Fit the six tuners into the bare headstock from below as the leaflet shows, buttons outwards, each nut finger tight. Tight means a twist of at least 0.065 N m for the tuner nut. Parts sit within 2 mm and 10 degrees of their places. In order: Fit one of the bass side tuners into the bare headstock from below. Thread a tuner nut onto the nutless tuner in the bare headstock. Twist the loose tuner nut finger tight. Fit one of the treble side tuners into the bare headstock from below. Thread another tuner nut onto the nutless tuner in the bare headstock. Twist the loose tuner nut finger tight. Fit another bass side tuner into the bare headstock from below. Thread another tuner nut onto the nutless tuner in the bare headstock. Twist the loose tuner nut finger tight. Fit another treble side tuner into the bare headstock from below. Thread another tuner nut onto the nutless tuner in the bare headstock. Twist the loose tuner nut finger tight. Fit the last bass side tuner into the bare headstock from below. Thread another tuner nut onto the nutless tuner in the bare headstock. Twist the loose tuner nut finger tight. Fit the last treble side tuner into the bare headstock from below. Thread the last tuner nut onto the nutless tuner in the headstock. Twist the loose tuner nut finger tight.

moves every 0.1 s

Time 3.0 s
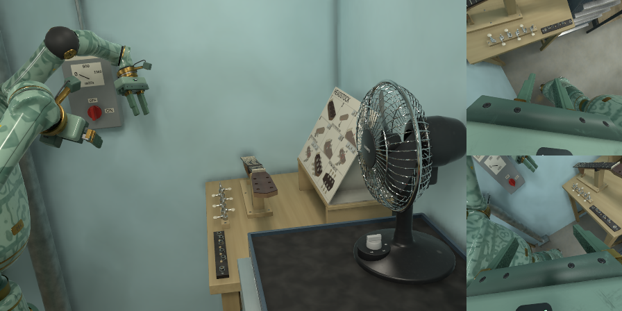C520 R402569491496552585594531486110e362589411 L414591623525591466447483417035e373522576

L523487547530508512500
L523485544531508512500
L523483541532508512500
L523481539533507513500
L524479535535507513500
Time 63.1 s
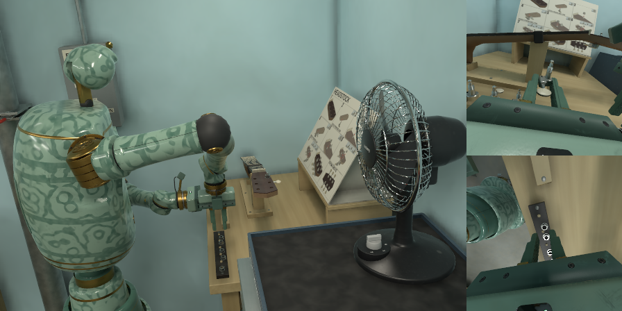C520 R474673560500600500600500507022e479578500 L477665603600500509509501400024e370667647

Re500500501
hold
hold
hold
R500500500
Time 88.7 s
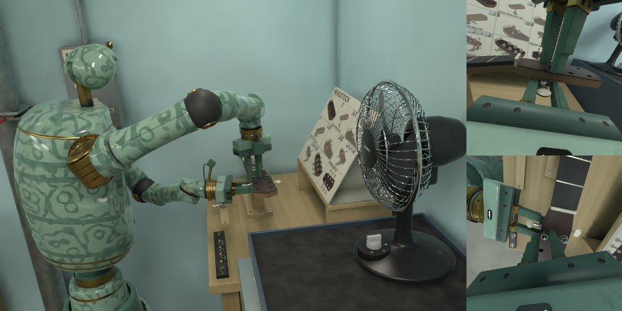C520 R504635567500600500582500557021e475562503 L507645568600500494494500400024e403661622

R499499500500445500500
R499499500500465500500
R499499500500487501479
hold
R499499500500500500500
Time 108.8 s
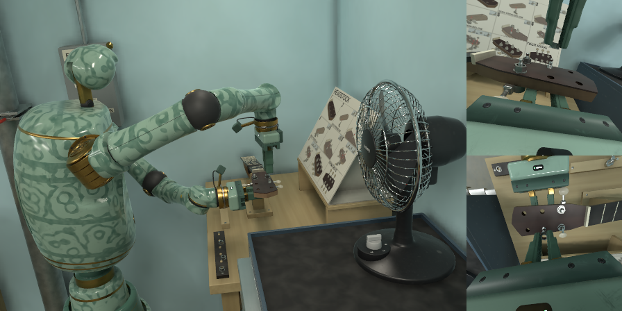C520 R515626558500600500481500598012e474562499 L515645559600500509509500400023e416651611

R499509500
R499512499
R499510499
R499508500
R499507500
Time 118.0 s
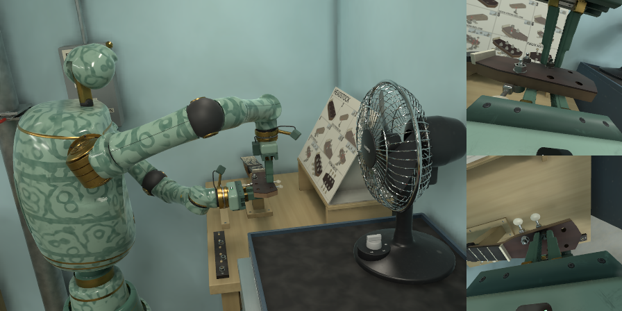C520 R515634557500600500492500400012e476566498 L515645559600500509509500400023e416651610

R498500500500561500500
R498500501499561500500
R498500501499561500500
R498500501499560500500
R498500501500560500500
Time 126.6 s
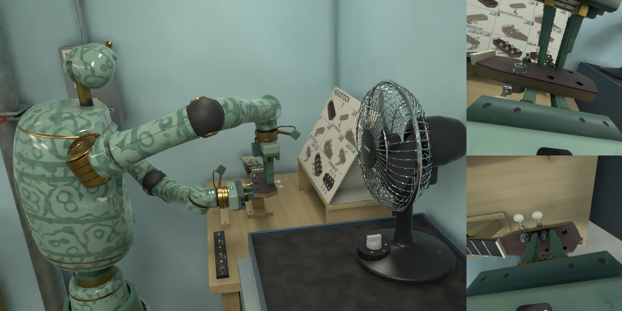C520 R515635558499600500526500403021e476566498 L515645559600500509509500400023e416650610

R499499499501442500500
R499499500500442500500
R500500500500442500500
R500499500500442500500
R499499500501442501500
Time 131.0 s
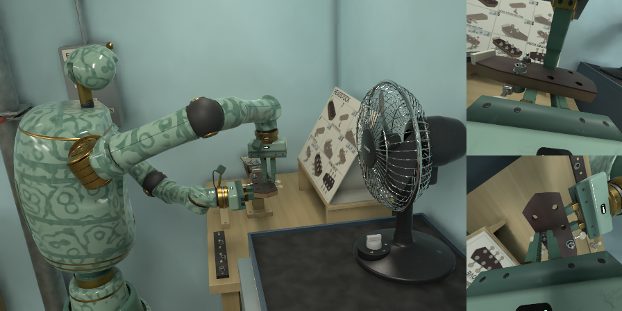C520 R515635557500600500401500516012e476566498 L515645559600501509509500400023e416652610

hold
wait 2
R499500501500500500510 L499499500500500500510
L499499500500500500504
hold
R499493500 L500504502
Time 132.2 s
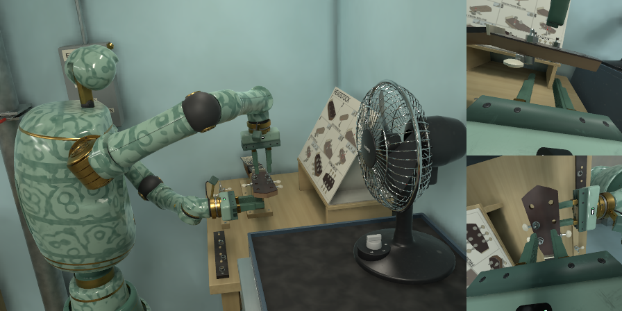C520 R510628562503600503402503482026e474563497 L506654560600500509509500400036e411656613

R470500521504446494500 L450509508500501500500
R469501522504444494500 L450509512
R469502524504443495500 L454510521500501499500
R469502525504443495500 L460510531
R471504524504443494500 L467510539
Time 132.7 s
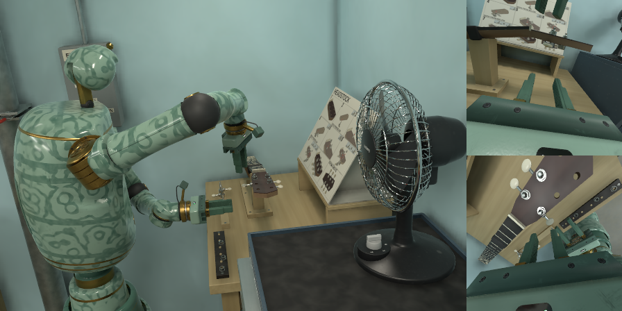C520 R493629573505599515464516408026e474563495 L483659569600500506506500400036e394666626

R473508524504443494500e503504507 L472511544e475504545
R475515527503445493500 L475511546e476500546
R478522533503448490500 L476511547500499500500e475496546
R481530537504451488500 L476511546
R486536538504454488500 L477511544
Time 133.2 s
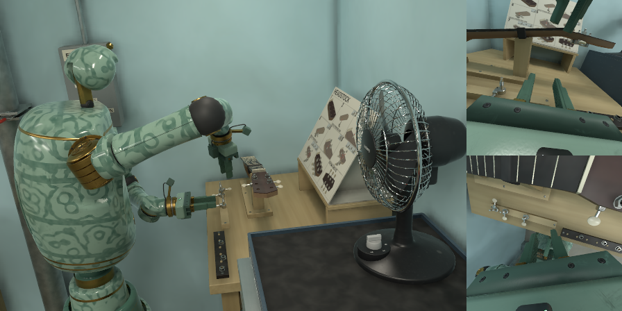C520 R481640589503597524557518420026e477567504 L468665592600500506506500400036e379666649

R490540538504456488500 L481509537
R493542538504457487500 L487506527
R493540535504459487500 L493503515
R493536532504462489500
R495528525503470491500
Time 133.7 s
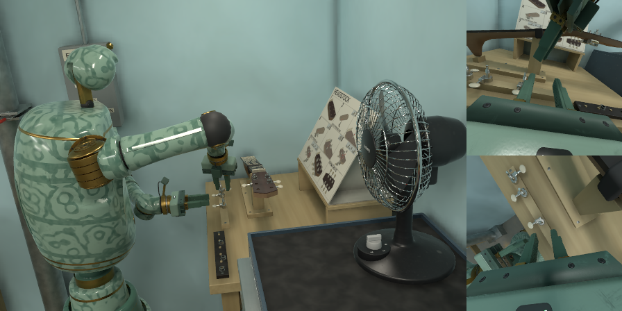C520 R477660607503595532598504480026e479580521 L463667601600500507507500400036e371662659

R497520517502480494500 L500500500500500500500
R499510509501490496500
hold
R500500500
R500500500501500500500
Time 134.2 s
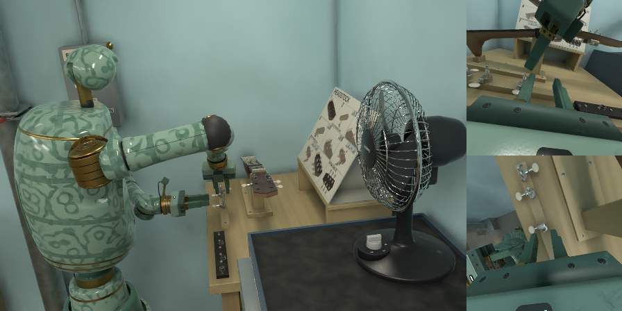C520 R476664610503594534600500493026e479584525 L463667601600500507507500400036e371662659

hold
hold
hold
R499504501
R499510503
R499519505
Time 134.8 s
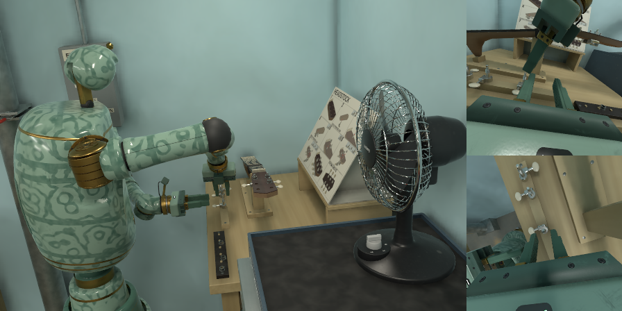C520 R476666611502594535600500493026e479586526 L463667601600500507507500400036e371662659

R499523506
R499521506
R499515504
R499507502500499500500
hold
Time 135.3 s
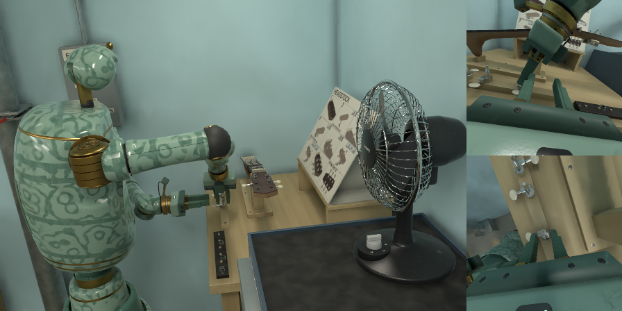C520 R476675614502594534600500494026e478592530 L463667601600500507507500400036e371662659

hold
hold
R500500500500500500474
hold
hold
hold
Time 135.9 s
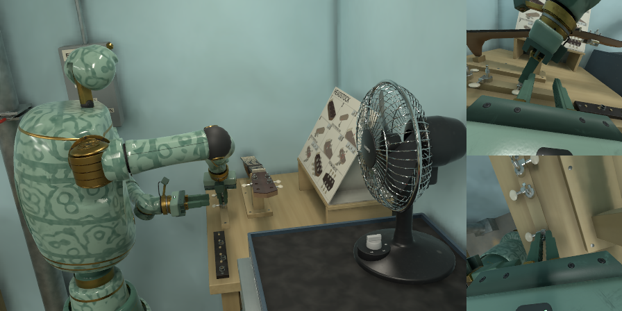C520 R476675614502594534600500494008e478592530 L463667601600500507507500400036e371662659

hold
hold
R500492500
R500483500
R500469499
R499461496
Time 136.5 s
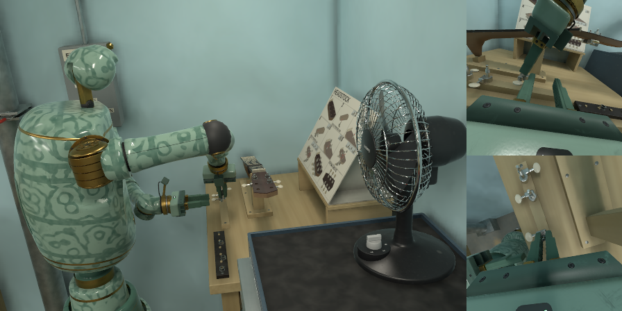C520 R476666613502594535600500494008e478588528 L463667601600500507507500400036e371662659

R499464483500496500500e501473480
R499476472500491500500
R499487471500491500500
R499495478500493501500
R499499489
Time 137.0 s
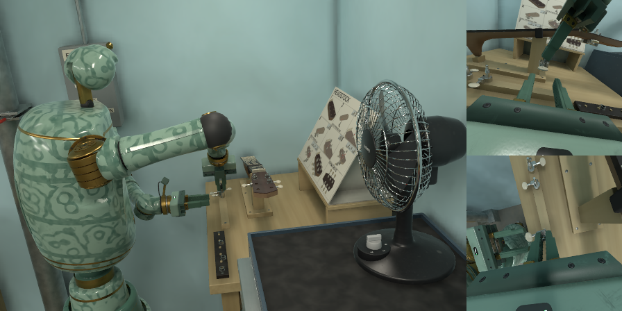C520 R476657603499594535600500505008e479580516 L463667601600500507507500400036e371662659

hold
hold
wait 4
L507496501500499500500
L516493501
L524492501500499500500
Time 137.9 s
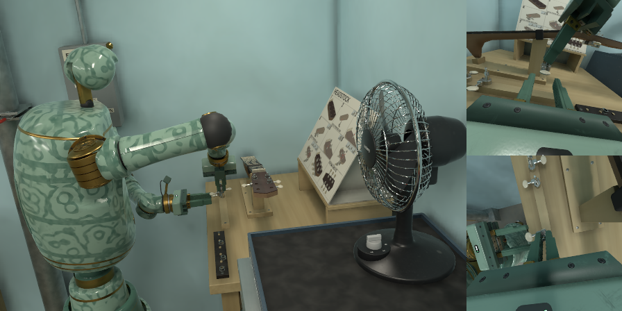C520 R476657602498594535600500506008e479580515 L466666602600500508508500400036e373662659

L527493501500499500500
L525495502
L520497501
L511498501
hold
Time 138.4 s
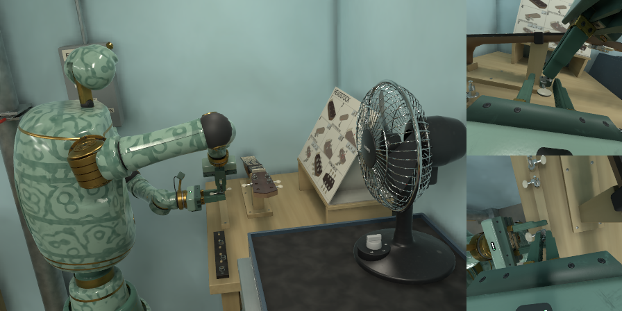C520 R476657602498594535600500506008e479580515 L478664603600500509509500400036e381662657

hold
L499500499500500500464
hold
hold
hold
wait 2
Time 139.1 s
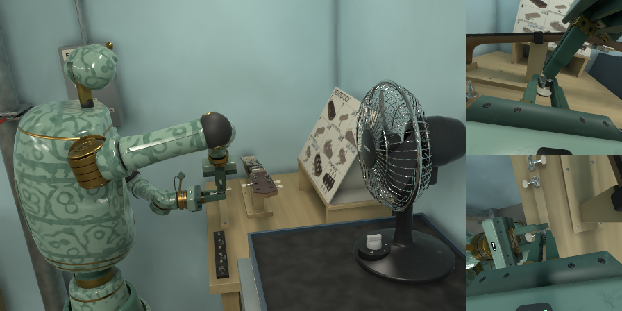C520 R476658602498594535600500506008e479580515 L478664603600500509509500400024e381662656

R500499499500500500514
hold
hold
hold
R499499496
R499497489
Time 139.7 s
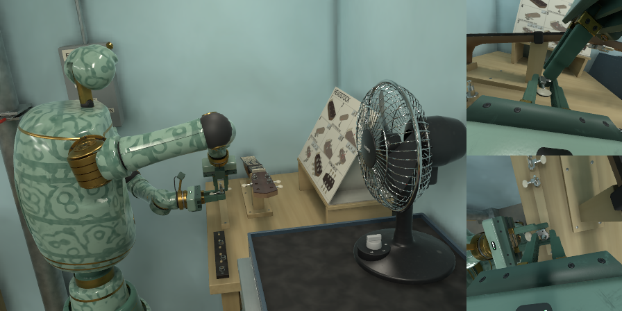C520 R476657601498594535600500506022e479580515 L478664603600500509509500400024e381662656

R499496475498500499500
R498497459494500499500
R496502448490500500500
R495507443487499500500
R495511442484499500500
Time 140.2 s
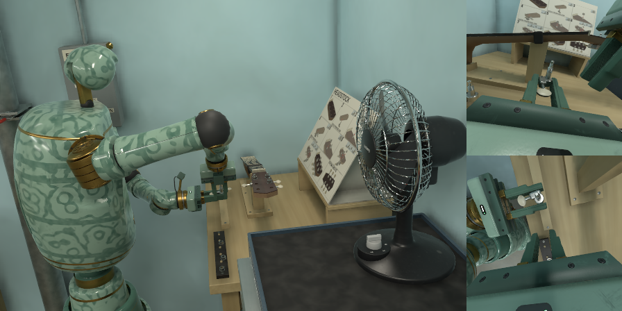C520 R475658580499597524600499506022e478575502 L478664603600500508508500400024e381662657

R495513441483500500500
R495518446485500500500e496492488
R496527453488500500500e499503491
R498530465491500500500e502516491 Le503499502
R499526479e503521492
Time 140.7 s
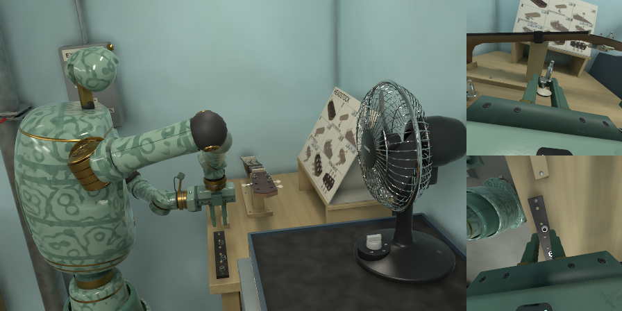C520 R474669555500600501600500506022e478575494 L477664603600500508508500400024e381663657

R499516491
hold
hold
hold
hold
hold
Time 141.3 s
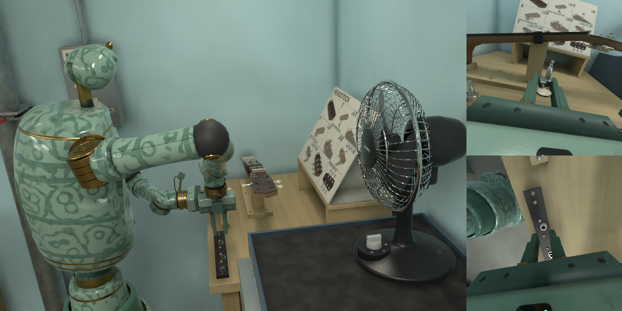C520 R475673553500600500600500506022e478578493 L478664603600500509509500400024e382662657

R500500500
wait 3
R499502500500496500500
R499506501500490500500e502507501
R499512503500484500500e503514501
R500515503500480500500e503515504
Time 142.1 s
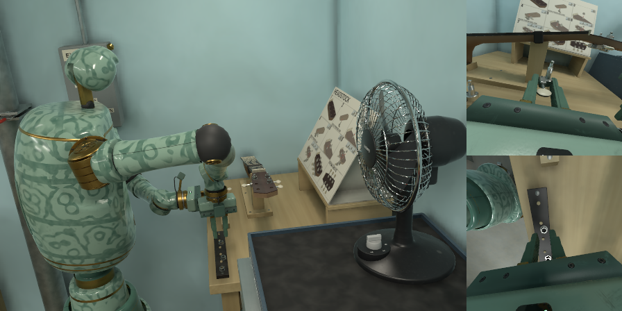C520 R474677554500600499597500523022e479581493 L478664603600500509509500400024e382662657

R500515503501485500500e502511506
R499515501501493500500
R499509500
R500503500500500500478
hold
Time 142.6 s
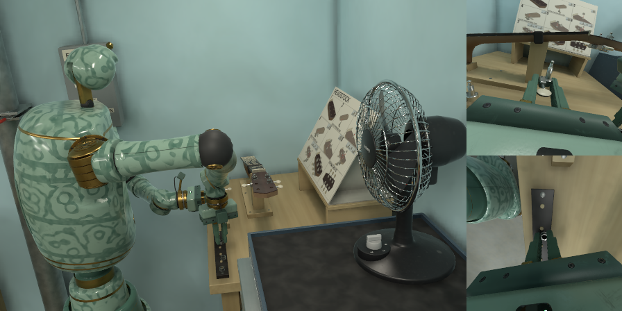C520 R474682554500600500595500532012e479585495 L478664603600500509509500400024e382662657

hold
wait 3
R499492500
R499481500500499500500 L500499499
R500465499500492500500 L500498492500501500500
R500454499500484500500 L500498483500502500500
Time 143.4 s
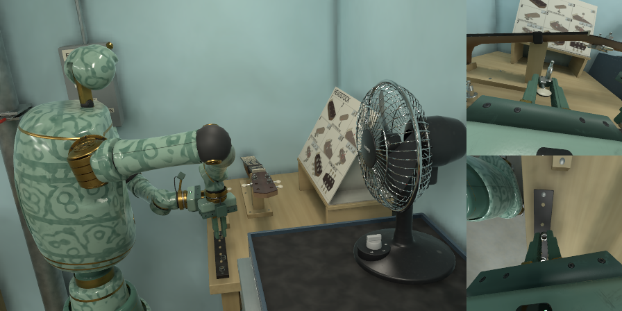C520 R474674554500600500593500536012e478580493 L478664602600500508508500400024e382662656

R501447500500479500500 L502496467500504500500
R501445500499476500500 L503495455500506500500
R501444499499475500500 L504494447500507500500
R500443499499474501500 L505494445500507500500
R500444500500475501500 L509493446500506500500
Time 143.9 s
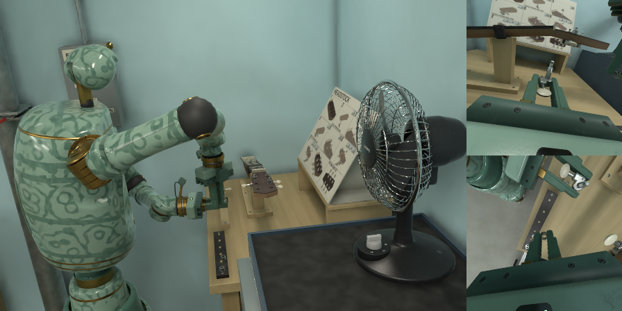C520 R475649554501600500574499568012e472562487 L480662582600500500500500400024e390665642

R503444500500474501500 L516492449500506500500e527498464
R510447500500470501500 L526491455e531493464
R520453502499466500500 L536491463
R534470503499462500500 L543490476
R545489503500461500500 L545490488
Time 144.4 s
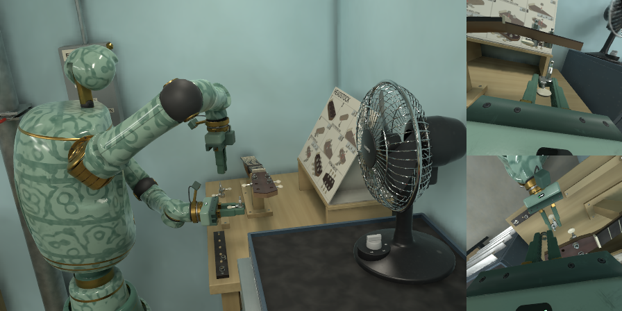C520 R483622555500600500521500598012e466552486 L496658559600499494494500400024e405661624

R551505503500464501500 L537492496
R550513503500469500500 L525494500
R538513503500477499500 L511497502
R524508502500485499500
R512504501500492499500
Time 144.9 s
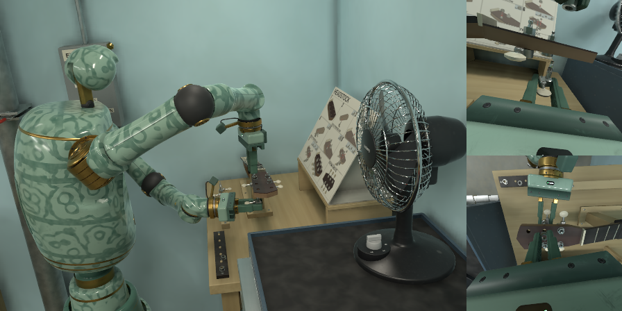C520 R504626557499600500473500596012e471558494 L508655558600500494494500400024e412656621

hold
hold
hold
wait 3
L500497500
L500492500
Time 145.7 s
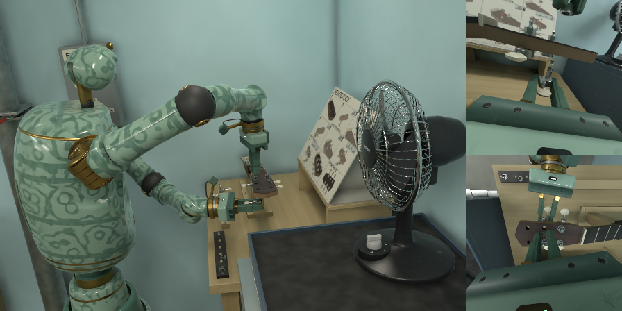C520 R505626557500600500470500596012e471558494 L508655558600500494494500400024e412656621

L499488499
L499486500
L499487500
L500488500
L500489500
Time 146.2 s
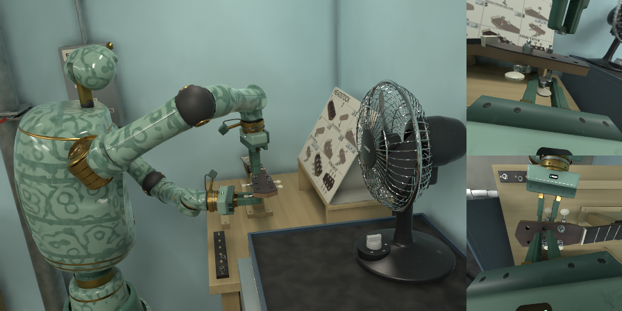C520 R505626557500600500470500596012e471558494 L508650558600500494494500400024e413656621

L500488500
L500490500
L500491500
L500493500
hold
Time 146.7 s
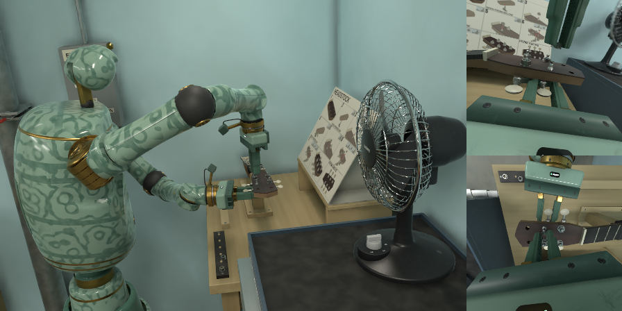C520 R505626557500600500470500596012e471558494 L508645558600500494494500400024e414655621

hold
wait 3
R499505500
R499510500
R499512500
R500510500
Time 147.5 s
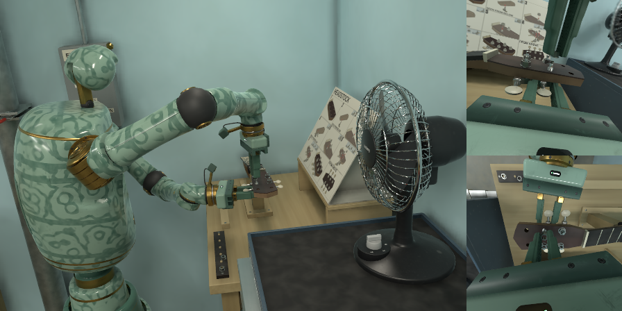C520 R505630557500600500471500596012e472560494 L508645558600500494494500400024e414655621

R500509500
R499508500
R499508500e501501502
R500506500
R500503500
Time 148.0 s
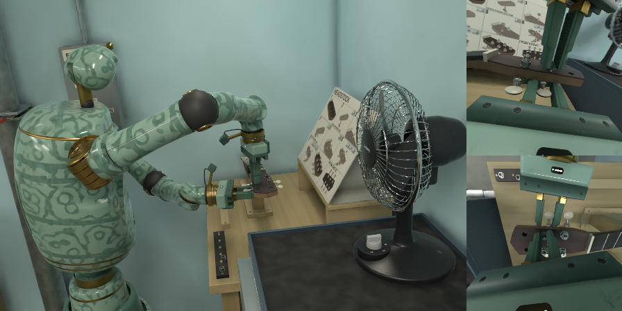C520 R505634557500600500471500596012e473561495 L508645558600500494494500400024e414655621

hold
hold
R499501500500525500500
R499501500500550500500
R499501500500562500500
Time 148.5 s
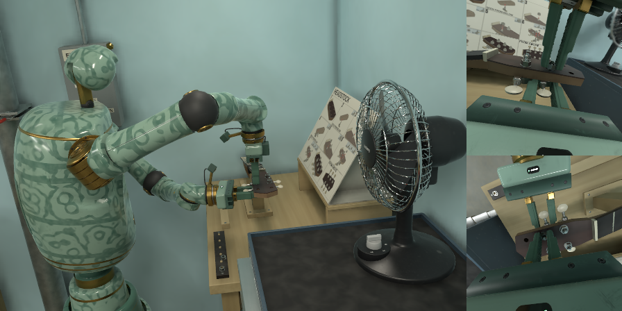C520 R505634557500600500504500600012e473561494 L508645558600500494494500400024e414655621

R500501500499563500500
R500501500499563499500
R499501500499563499500e499497502
R499501500500563499500
R499501500500563500500
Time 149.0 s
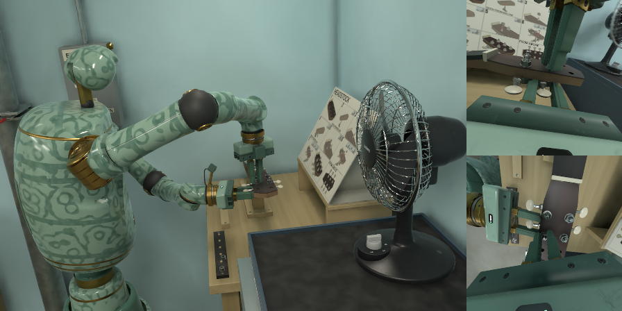C520 R505634557501600500595499530012e473561495 L508645558600500494494500400024e414655621

R499501499500563500500 L499499500
R499501499499563500500
R499501499499563500500
R499501500499563500500e499497502
R499501500499563500500
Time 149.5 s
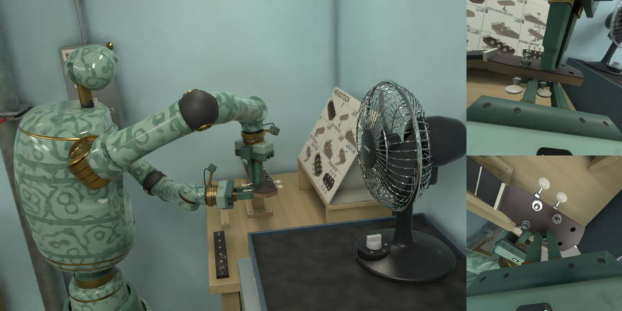C520 R505634557500600500569500427012e473561495 L508645558600500494494500400024e414655621

R499500499499564500500
R499501499499563499500
R499501499499563499500
R499501500499563500500
R499500500499562500500
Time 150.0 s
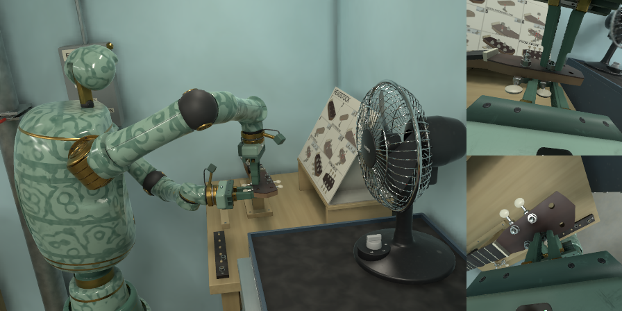C520 R505634557500600500464500407012e473561495 L508645558600500494494500400024e414655621

R499501500499562500500e499496504
R499501500499563500500
R499500500499563500500
R499500500500562500500
R499500500500563500500
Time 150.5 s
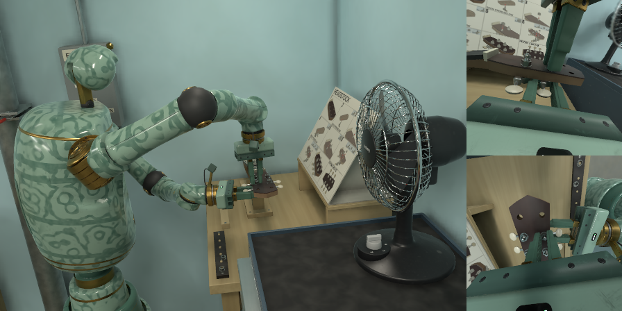C520 R505635557500600501400500492012e472559495 L508645558600500494494500400024e414655621

R499501500499559500500
R499501500499538500500
hold
hold
hold
R499500500500500500510
